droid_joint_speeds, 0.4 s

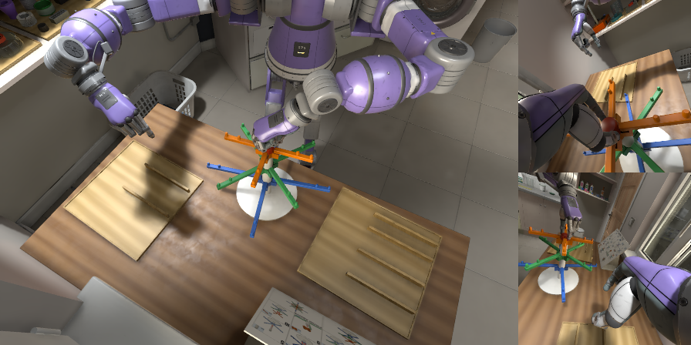R joints 94 74 -61 76 122 -81 -42, 479 -384 316, -11 24 -97, 68 73 10, 29, tips 15 16 125, 15 77 125, 6 43 74, -10 40 66. L joints 115 27 -90 97 99 -54 -8, 474 -61 285, 0 -1 -100, -23 97 -1, 14, tips 24 -27 124, 15 -67 125, 6 -45 63, -10 -43 56. Torso joints 478. Base. Camera 930 -16 918, -51 -8 -86, -14 99 -1

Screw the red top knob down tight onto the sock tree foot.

[0.00, 0.00, 0.00, -0.01, 0.00, 0.00, 0.00, 0.70, 0.000, 0.000, 0.000, 0.000, 0.000, 0.000, 0.000, 0.000, 0.000, 0.000, 0.000, 0.000, 0.10, 0.03, -0.12, 0.19, -0.36, 0.10, 0.72, 0.99, 0.022, 0.075, 0.035, -0.016, -0.084, 0.044, 0.000, 0.000, 0.000, 0.000, 0.000, 0.000, 0.000, 0.000, 0.000, 0.000]
